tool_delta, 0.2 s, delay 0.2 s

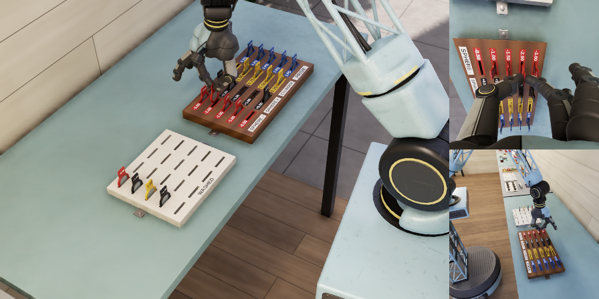R -65 900 1205, -8 100 5, -84 -10 53, 0, tips 0 -11 175, 30 95 176, 0 10 177, -30 97 176. Camera 996, -3 69 73, 100 4 0

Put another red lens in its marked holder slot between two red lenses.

R498499503499500500500t500508497i500500500m500486494r500500500
